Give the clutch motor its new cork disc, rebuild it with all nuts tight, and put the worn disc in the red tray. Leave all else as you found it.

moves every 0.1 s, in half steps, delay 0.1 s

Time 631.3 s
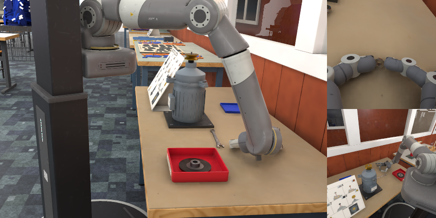C518 R590616524513542590598480495014t500478658i530607670m500515660r470606670e535502480

Rt500490500i500513490r500516489
Rt500493500i500510492r500512491
Rt500495500i500505495
Ri500505496r500503497
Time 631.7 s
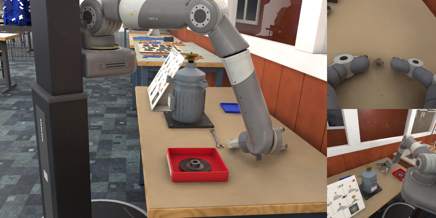C518 R590616524513542590598480495033t500469657i530618662m500525660r470621660e535502480

Rt500498501
Rt500499501i500505496
R498504502i500504496
Rt500501501
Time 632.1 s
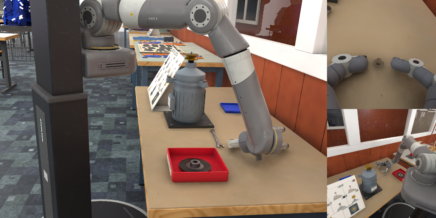C518 R590616524513542590598480495034t500467657i530622660m500525660r470624657e535502480

hold
Rt500501502
Rt500501501
R500500502t500502501
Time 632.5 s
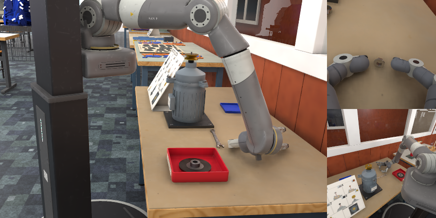C518 R590616524513542590598481495033t500469658i530624657m500525660r470624657e535502480

R500484502
R502468502t500501500m500502500
R500466502490504497500t500501500
R500476502478506498500t500501499m500501500
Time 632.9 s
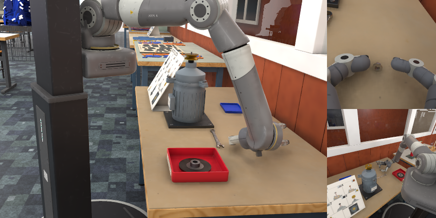C518 R590612524514543589598480494032t500470659i530624657m500526660r470624657e534498480

R500484504468508501500
R500490502462510502500
R500492502460510502500
R498494504462508500500
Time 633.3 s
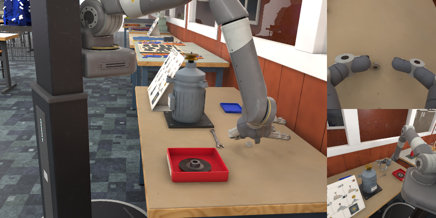C518 R590609524519564575597479493032t500471658i530624657m500527660r470624657e534480488

R500494504464508501500
R500494502466508503500
R500492504465508505500
R500494504463510505500
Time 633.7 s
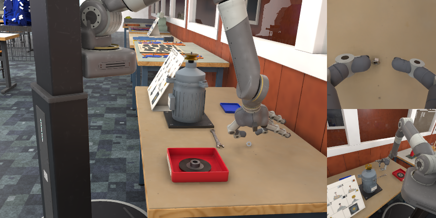C518 R590609524522581554597478492032t500471658i530624657m500526660r470624657e534465502

R499496506463510505500e494462590
R500498504463508505500
R502498504465508505500
R502500504465508505500
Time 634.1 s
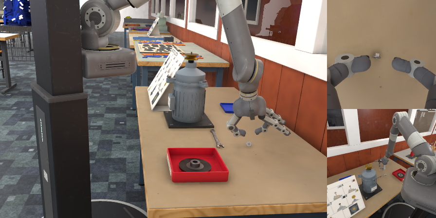C518 R589608524523593528597479491032t500471658i530624657m500526660r470624657e532456520

R500502504463508507500
R501502506463508507500
R501504508465508507500e485526635
R501504506465510509500e481540637
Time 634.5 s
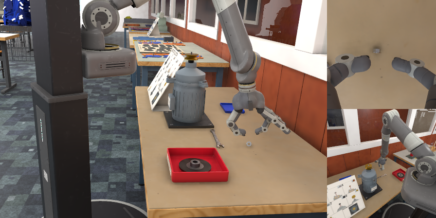C518 R590608524519598502598481489032t500471658i530624657m500526660r470624657e530456544

R502506504463510509500
R503506506463508509500
R501506506463508509500
R502504504463508509500
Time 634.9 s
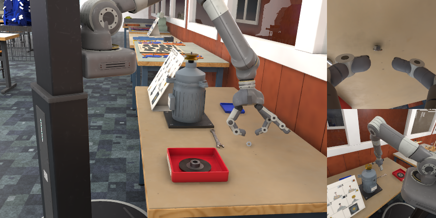C518 R590609525513597479598484487032t500471658i530624657m500526660r470624657e525468574

R502506504459510512500
R501508506457510514500
R501514506465508511500
R500520502475506506500
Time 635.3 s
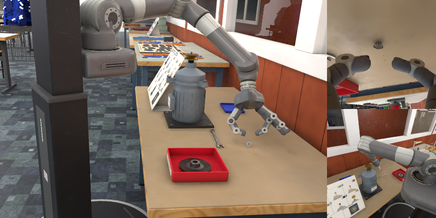C518 R590610526502586449598488484032t500471658i530624657m500526660r470624657e516492596

R500528498485502505500
R500532500
R500528500500500500500
R500520500
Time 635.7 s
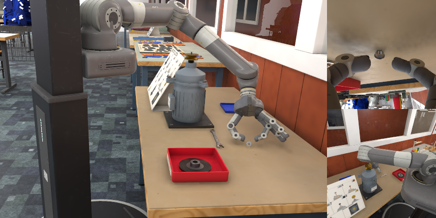C518 R590616525499581441598489483032t500471658i530624657m500526660r470624657e515506599

hold
hold
hold
Rt500505500m500495500
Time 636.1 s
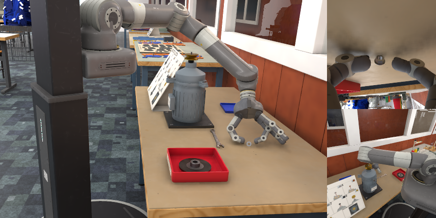C518 R590618525499581441598489483032t500471658i530624657m500526660r470624657e515507599

hold
Rm500495500
Rt500503500m500495500
Rt500503500m500495500
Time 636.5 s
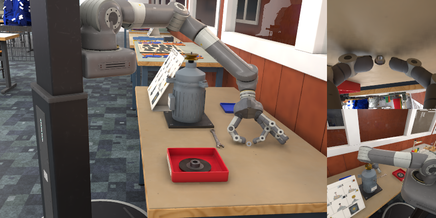C518 R590618525499581442598489483023t500475658i530624657m500522660r470624657e515507599

Rt500503500m500495500
Rt500504500m500495500
Rt500504500m500495500
Rt500504500m500495500
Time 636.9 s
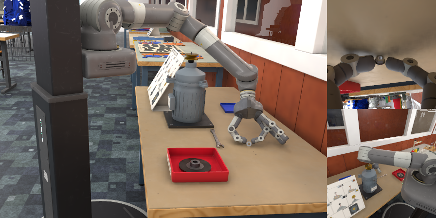C518 R590618525499581442598489483014t500479658i530624657m500516660r470624657e515507599

Rt500504500m500495500
Rt500501500m500498500
Rt500501498i500499501m500497497r500499501
Rt500503497i500494505m500494496r500496504
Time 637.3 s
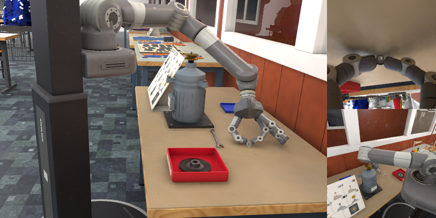C518 R590618525499581442598489483010t500481659i530624657m500513661r470624657e515507599

Rt500504497i500493506m500493496r500493506
Rt500505497i500492506m500492496r500492506
Ri500492506r500492506
Ri500492506r500492506
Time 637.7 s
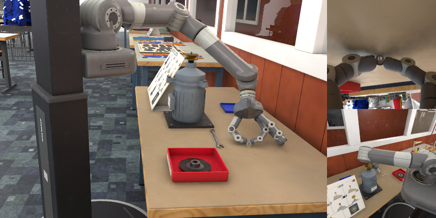C518 R590618525499581442598489483010t500480658i530617663m500513660r470617663e515507599

Ri500492505r500492505
Ri500492505r500492505
Ri500492505r500492505
R498498498502500500500i500492505r500492505
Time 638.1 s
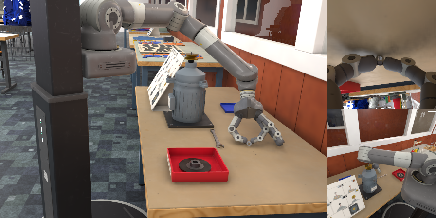C518 R590617525500581442598488483010t500480658i530612667m500513660r470608669e515507599

R498494498506502501500i500492505r500492505
R500494498510502501500i500492505r500491504
R500494498514502501500i500492505r500493503
R500492498516502501500i500492505r500495502
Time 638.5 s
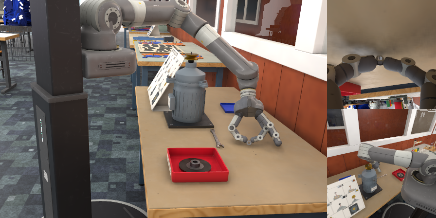C518 R590616525500584445598488481010t500480658i530606670m500513660r470600674e516503598

R500492498520502500500i500491504
R498494496524502498500
R499494494526502498500i500495502
R500494496530502501500
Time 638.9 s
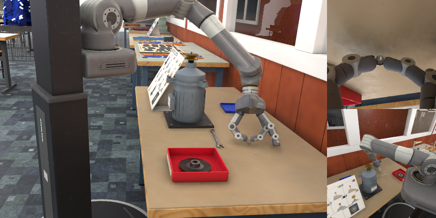C518 R590615525499591458597491479010t500480658i530597675m500513660r470595676e521492591

R502494496532502501500
R501496494532502499500
R498496496534502497500
R500496496536502497500
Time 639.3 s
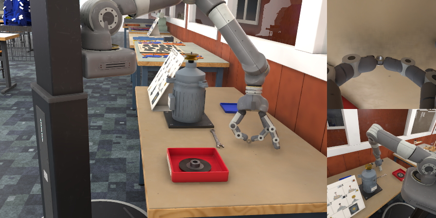C518 R590615525499598480597496476010t500480658i530595676m500513660r470595676e529478575

R501498494537502495500
R498500496535502489500
R496500496534502485500
R496500496534500485500
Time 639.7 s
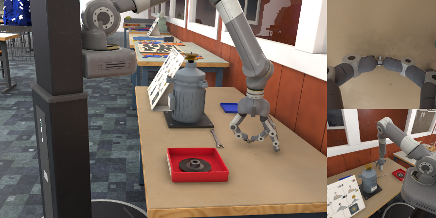C518 R590614524505599510597497474010t500480658i530595676m500513660r470595676e535468552

R498502496532502485500
R498504496530502485500e504494398
R496504496527502487500
R496506498527504488500
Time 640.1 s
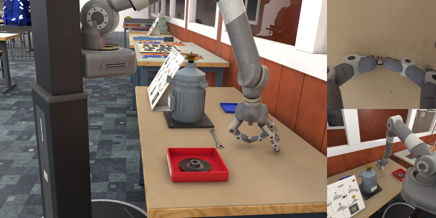C518 R590614524517593531596492472010t500480658i530595676m500513660r470595676e536463528

R498506498525504488500
R498506498521502490500
R498506498517502492500
R498508498515502493500
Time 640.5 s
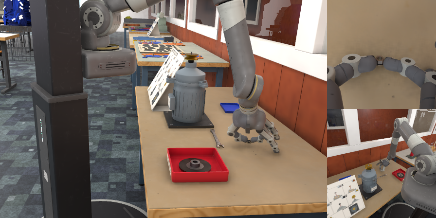C518 R590615524525585546594489469010t500480658i530595676m500513660r470595676e536466512

R498510500510502497500
R498510500506500499500
R500510500506500503500
hold
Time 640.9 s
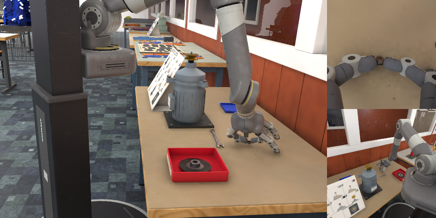C518 R590616524529581550594486467010t500480658i530595676m500513660r470596675e536468505

hold
R498508502502500504500t500504498m500494498
Rt500501499m500498499r500499500
R498508500t500499500m500501500r500499500
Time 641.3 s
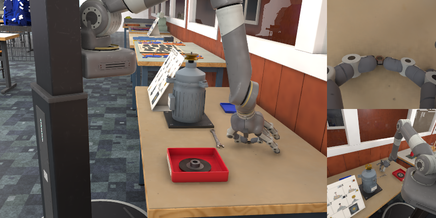C518 R590616524530581550593486467010t500480658i530595676m500513661r470596675e535468504

Rt500497500m500502500r500499500
Rt500496500m500504500r500499501
Rt500495500m500505500
Rt500491500i500514493m500512499r500513494
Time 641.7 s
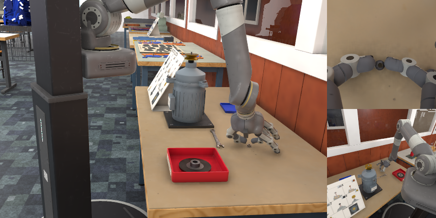C518 R590616524530581551593486467015t500477658i530595676m500515661r470597675e536468504

Rt500494500i500520489m500510500r500516491
Ri500520488m500508500r500524484
Ri500516489
Ri500511491r500513490
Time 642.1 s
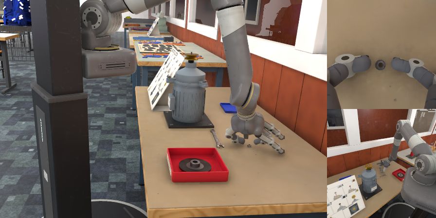C518 R590617524529581551594488467031t500471658i530612667m500525660r470612666e536469504

R500500500i500508494r500505496
hold
Ri500504496
Rt500501500i500502498
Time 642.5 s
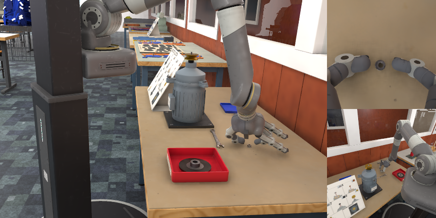C518 R590617524528581551594488467033t500471658i530622659m500527660r470625657e536469504

hold
hold
R500488502494500503500t500501499m500498499
R500476502485500509500t500503499i500497503m500495498r500497502
R502476504477498514500t500500499i500501500m500499500r500500499
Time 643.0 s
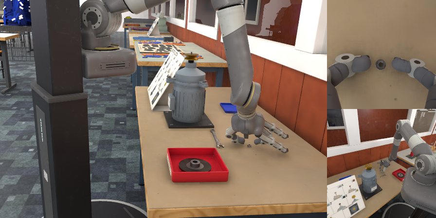C518 R589616524527582550594489467032t500471658i530625657m500526660r470624657e536468506

R502484504470496517500t500502499i500498502m500497499r500499501
R503488506468496517500t500502500i500501499m500499501r500503498
R503488506466498517500t500501500m500498500r500501500
R502488504466498517500t500502500i500498501m500496499r500495504
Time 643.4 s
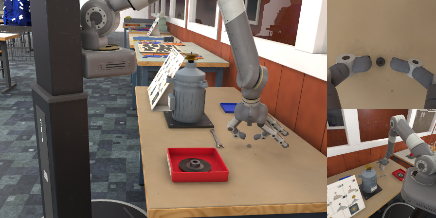C518 R589612524516593533595494471027t500473657i530623658m500523659r470624657e535462525

R502490504466496517500t500500501i500501499m500499500r500499500
R504490504466496517500t500502499i500501499m500497499r500499501
R504488504468498515500t500501500m500502501r500504497
R502492504479498508500i500505496
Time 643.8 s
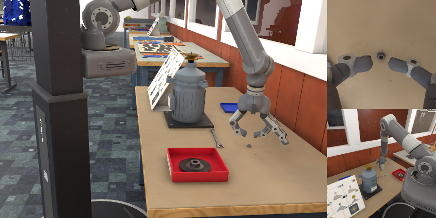C518 R590610524505599512596498473024t500474658i530620661m500521659r470621659e534464549

Rm500502501
hold
hold
R499500490
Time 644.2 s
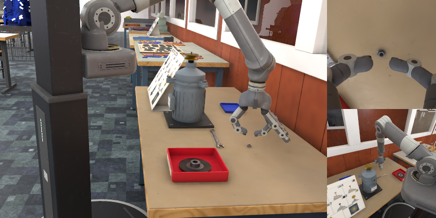C518 R590609524500600501597500474025t500475658i530624657m500522660r470624657e532466557

R498500482
R500500484
hold
hold
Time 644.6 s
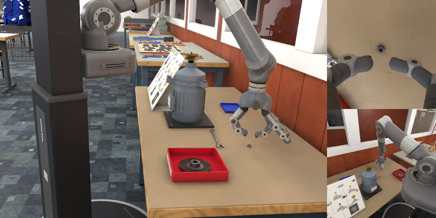C518 R589609522500600500597500474025t500475658i530625657m500522660r470624657e533466555

hold
R500510500498514500500
R500520500498526500500
R500524502500530500500
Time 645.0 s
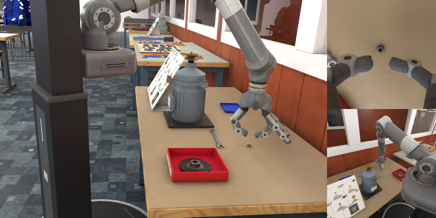C518 R590610522500600500595500470025t500475658i530625657m500522660r470624657e533467556

R498522500500532500500
R498520500500530500500
R500522500500526500500
R500520500500516500500
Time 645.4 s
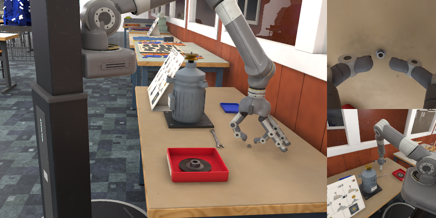C518 R589614522500600500587500451025t500475658i530625657m500522660r470624657e534472559

R500518500
hold
hold
hold
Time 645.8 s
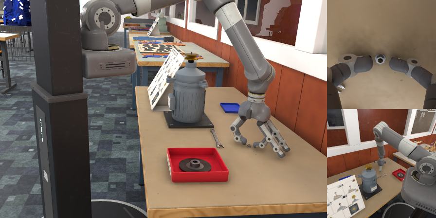C518 R589618522500600500582500443025t500475658i530625657m500522660r470624657e536475559

Rt500505500m500496500
Rm500495500
Rt500505500
Rt500504500m500495500
Rm500495500
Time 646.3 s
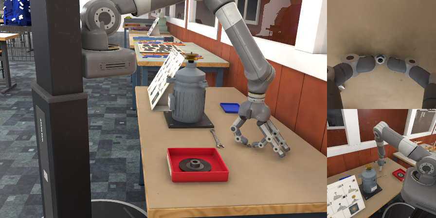C518 R589618522500600500582500443018t500478658i530625657m500519660r470624657e536475559

Rt500503500m500495500
Rt500503500m500495500
Rt500504500m500495500
Rt500504500m500495500
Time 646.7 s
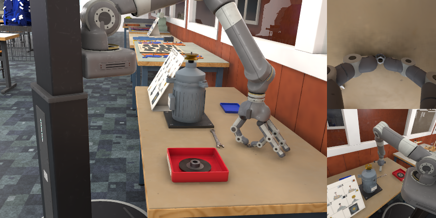C518 R589618522500600500582500443008t500482658i530625657m500513660r470624657e536475559

Rt500500499m500499500
Rt500501498i500498502m500496497r500499500
Rt500503497i500494505m500494496r500496504
Rt500505497i500493506m500492495r500492507
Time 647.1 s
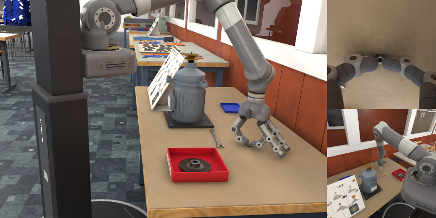C518 R589618522500600500582500443006t500482658i530625657m500511661r470624658e536475559

Ri500493506m500493496r500491507
Rt500506497i500492506m500492496r500491507
Ri500492506r500493505
Ri500492506r500494504
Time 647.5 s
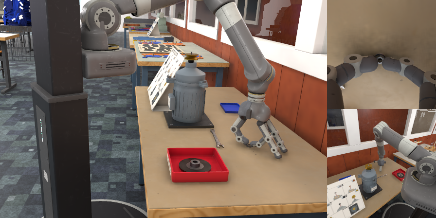C518 R590618522500600500582500443006t500482658i530615665m500511660r470614666e536475559

Ri500492505
R498494502i500492505r500495504
R498486502i500495503r500494504
R498472502500496502500i500494504r500496503e491486509
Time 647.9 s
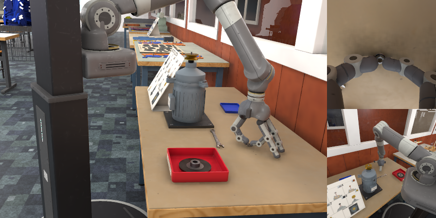C518 R589618522500600499582499443006t500483658i530608670m500511660r470610669e535474560

R495458506500490502500i500494503r500499500e485472511
R484444521500480500500e473450512
R473432536500470500500
R461426549500460500500i500497501r500505497
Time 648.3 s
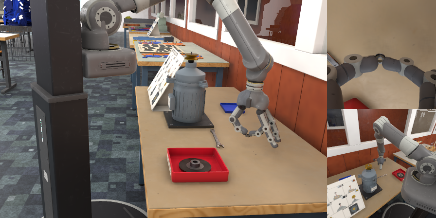C518 R588609524500600499587500450006t500483658i530601674m500511660r470603673e531467562

R455426556500456502500i500496502
R452428560500454502500
R452428562500450502500i500496502
R450428562500448502500
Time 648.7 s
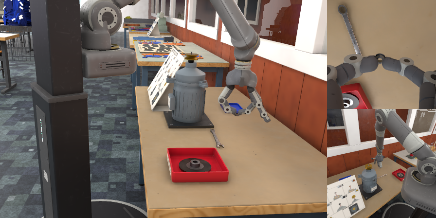C518 R577590538501600500599499485006t500483658i530597676m500511660r470607671e518450565

R450430562500448502500
R450432562500446504500
R452432562500446504500
R452430562500448502500e425450491
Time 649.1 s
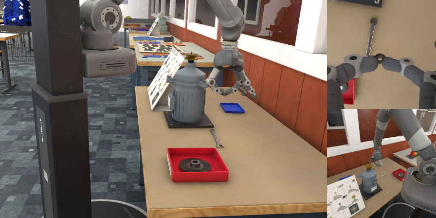C518 R566575551500600500596500526006t500483658i530595676m500511660r470608671e502434564

R450430562500448502500e425454485
R450430562500446502500e428458475
R452430562500446502500
R452430562500450502500
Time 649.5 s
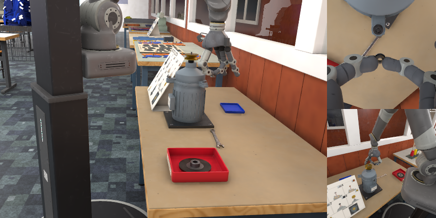C518 R556561563501600500581500559006t500483658i530595676m500511660r470608671e484423560

R452428562500450502500
R450430564500452502500
R450434562500456502500
R454444558500462502500
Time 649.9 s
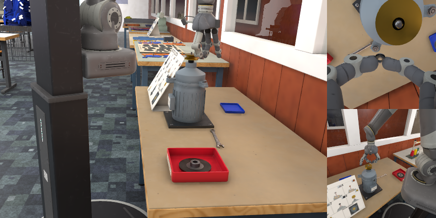C518 R545545577501600500553500585006t500483658i530595676m500511660r470608671e471416550

R461458551500470502500
R472482538500478502500
R481502526500486502500
R491508513500494502500
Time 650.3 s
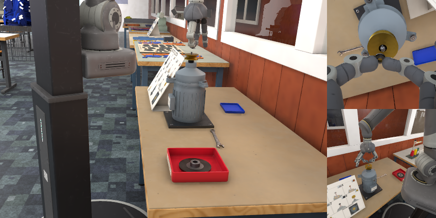C518 R536536588500600500530500595006t500483658i530595676m500511660r470608671e465414545

hold
hold
hold
R500506500
